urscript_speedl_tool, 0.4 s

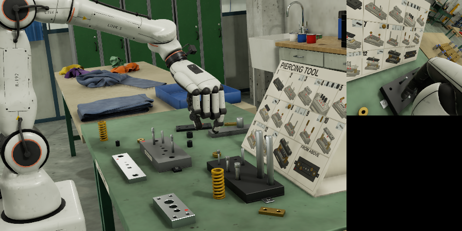R 67 349 1246, -1 100 1, 72 1 -70, 22, tips 21 36 176, 22 97 178, 9 61 105, -14 57 94, -30 55 84. Base. Camera 469, -2 24 97, 100 9 0

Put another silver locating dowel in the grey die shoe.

speedl(in_tool([-0.009, 0.227, 0.005, 0.01, 0.00, 0.12]), a=5)
rq_move(213)
set_thumb([0.000, 0.000, 0.000])
set_index([0.000, 0.000, 0.000])
set_middle([0.000, 0.000, 0.000])
set_ring([0.000, 0.000, 0.000])
set_little([0.000, 0.000, 0.000])
set_base([0.000, 0.000, 0.000])
